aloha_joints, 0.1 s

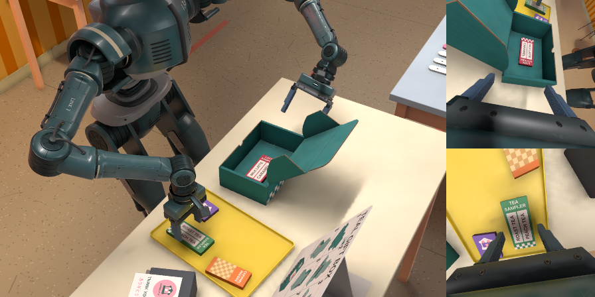R joints 78 70 -102 113 -104 70 -128, 379 -328 50, 0 0 -100, -11 -99 0, 68. L joints 83 51 -102 90 130 -58 -73, 459 151 119, -15 -66 -73, -99 9 11, 104. Torso joints 381. Base. Camera 989 -1040 1179, -42 61 -68, 84 54 -3
[1.442, 0.887, -1.783, 1.564, 2.274, -1.019, -1.266, 0.94, 1.353, 1.229, -1.783, 1.975, -1.815, 1.218, -2.234, 0.62, 0.381, 0.000, 0.000, 0.000]

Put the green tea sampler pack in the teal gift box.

[1.442, 0.887, -1.783, 1.564, 2.274, -1.019, -1.266, 0.94, 1.305, 1.204, -1.798, 1.937, -1.843, 1.163, -2.241, 0.62, 0.381, 0.000, 0.000, 0.000]
